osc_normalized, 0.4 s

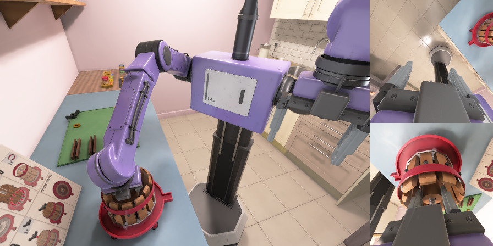R 553 -105 1003, -23 -30 -93, 79 -61 0, 48. L 388 260 1267, 0 0 -100, 0 -100 0, 94. Base. Camera 710 216 1468, -68 -48 -56, -59 81 2

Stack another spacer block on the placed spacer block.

[0.000, 0.002, 0.001, 0.000, 0.000, 0.000, -0.34, 0.000, 0.000, 0.000, 0.000, 0.000, 0.000, -1.00, 0.000, 0.000, 0.000]
